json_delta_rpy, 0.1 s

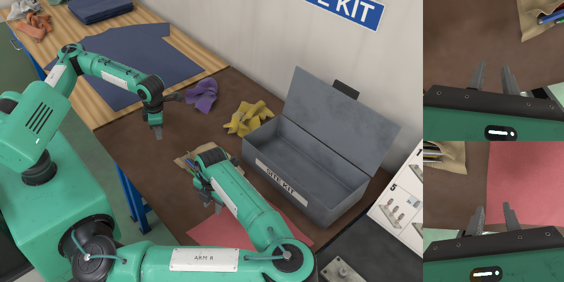R 428 -184 80, -1 0 -100, 24 -97 0, 35. L 471 187 95, 1 0 -100, -51 -86 -1, 30. Base. Camera 49 -682 1012, 43 56 -71, 78 -62 -2

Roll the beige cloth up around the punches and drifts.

{"right": {"position": {"x": 2.7, "y": 3.0, "z": -0.5}, "rotation": {"roll": -0.1, "pitch": 0.1, "yaw": -0.5}, "grip": 0.28}, "left": {"position": {"x": -0.2, "y": -4.1, "z": -1.7}, "rotation": {"roll": 0.0, "pitch": 0.1, "yaw": 1.0}, "grip": 0.24}}
